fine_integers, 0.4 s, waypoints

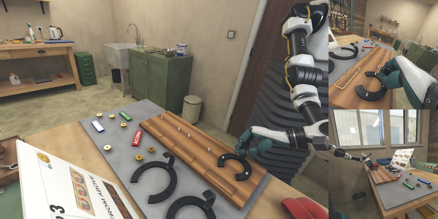R 527 -447 79, 10 -50 -86, -63 -70 33, 0, tips 16 51 118, 23 58 126, 4 43 122, -12 54 119, -28 47 108. Base. Camera 947 -654 447, -86 -12 -50, -17 98 5
52747,-44680,7889,25175,-8552,3622,0,1602,5068,11823,2345,5763,12562,428,4320,12203,-1207,5399,11926,-2827,4692,10772,0,0,0

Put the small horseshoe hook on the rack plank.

52701,-44554,7892,25183,-8558,3609,3384,1310,2176,12226,2247,7459,12656,152,6741,12529,-1222,7669,12110,-2540,7005,10986,-2,4,7
